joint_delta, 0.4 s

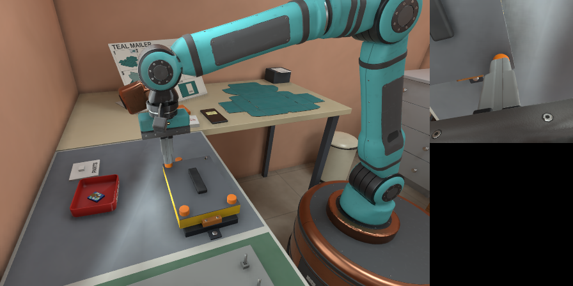R joints -35 17 88 0 75 86, 686 437 65, 0 0 -100, 78 63 0, 0. Base. Camera 415 875 395, 28 -83 -49, -94 -33 2

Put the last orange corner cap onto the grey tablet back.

R546476540500486454535 B500500500
